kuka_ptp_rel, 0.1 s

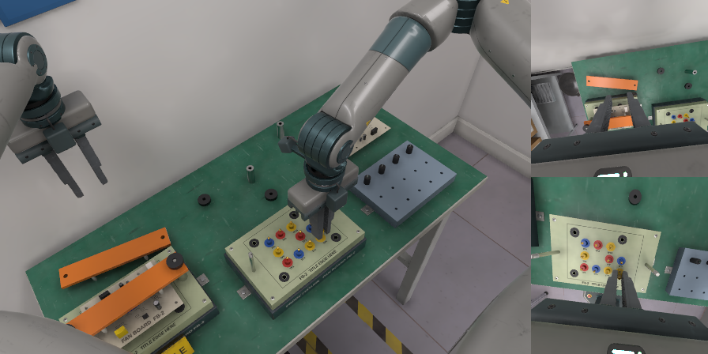R joints 104 16 -109 121 -86 70 -81, 450 -7 93, 0 0 -100, 7 -100 0, 10. L joints 111 41 -103 76 105 -94 38, 697 335 260, 0 0 -100, 6 -100 0, 35. Torso joints 659. Base. Camera 106 295 819, 56 -31 -77, -56 -83 -7

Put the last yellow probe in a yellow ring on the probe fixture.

R: PTP_REL {A1 -0.54, A2 -0.11, A3 -0.35, A4 -0.19, A5 -0.67, A6 -0.19, A7 0.09}
R: GRIP(0.5)
